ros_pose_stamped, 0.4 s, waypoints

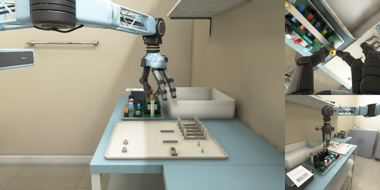R 754 184 123, 0 2 -100, 78 -62 -1, 20, tips 0 -23 175, 30 95 176, 0 20 177, -30 94 176. Camera 830 -856 321, -12 97 -20, 99 12 0
pose: {position: {x: 0.7536, y: 0.1838, z: 0.1231}, orientation: {x: -0.901, y: -0.434, z: -0.005, w: 0.007}}
gripper: {position: 0.0198}
thumb: {thumb_x: 0.0000, thumb_y: -0.0226, thumb_z: 0.1754}
index: {index_x: 0.0303, index_y: 0.0952, index_z: 0.1760}
middle: {middle_x: 0.0000, middle_y: 0.0205, middle_z: 0.1775}
ring: {ring_x: -0.0303, ring_y: 0.0944, ring_z: 0.1763}

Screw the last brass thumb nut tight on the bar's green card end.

pose: {position: {x: 0.7538, y: 0.1837, z: 0.1141}, orientation: {x: -0.901, y: -0.434, z: -0.005, w: 0.006}}
gripper: {position: 0.0051}
thumb: {thumb_x: 0.0000, thumb_y: -0.0116, thumb_z: 0.1714}
index: {index_x: 0.0303, index_y: 0.0948, index_z: 0.1762}
middle: {middle_x: 0.0000, middle_y: 0.0041, middle_z: 0.1716}
ring: {ring_x: -0.0303, ring_y: 0.0950, ring_z: 0.1764}
